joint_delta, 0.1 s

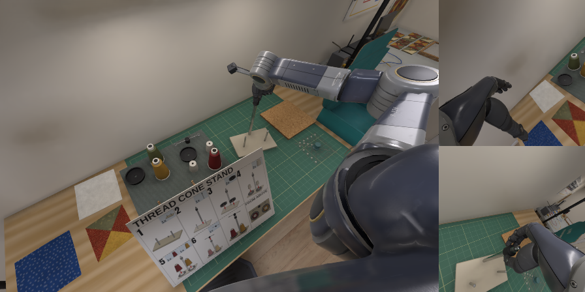R joints 56 88 -101 81 53 -68 79, 584 -393 233, 0 1 -100, 73 -69 -1, 18, tips 15 30 124, 25 63 126, 6 64 125, -10 42 56, -22 41 51. L joints 80 69 -55 109 68 -93 14, 444 380 370, 0 0 -100, -100 0 0, 96, tips 15 12 123, 21 -106 124, 4 -106 125, -13 -107 122, -28 -104 102. Torso joints 745. Base. Head -23 54. Camera 101 -28 736, 54 -23 -81, -39 -92 0

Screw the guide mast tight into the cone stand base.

R406494507419505332710485t501510497i498493498m500495498r499502499l500500500 L501499500501500500500500 B500500500 E501500
